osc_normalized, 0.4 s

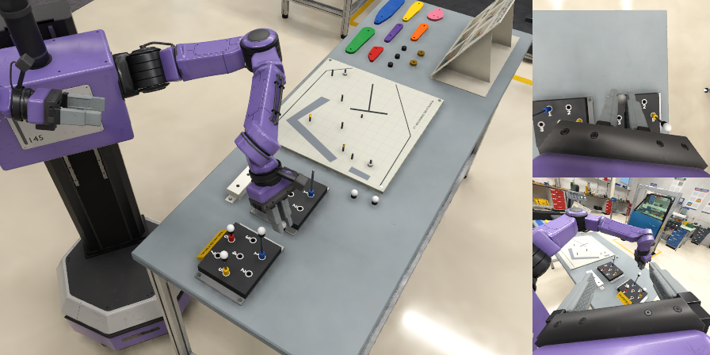R 302 106 1195, 22 94 -25, 91 -11 40, 94. L 546 420 966, 34 13 -93, 38 -92 0, 17. Base. Camera 1157 154 1869, -62 23 -75, 36 93 0

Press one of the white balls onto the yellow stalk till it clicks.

[0.000, 0.000, 0.000, 0.000, 0.000, 0.000, -1.00, -0.529, 0.194, -0.044, 0.003, 0.001, 0.198, 1.00, 0.000, 0.000, 0.000]
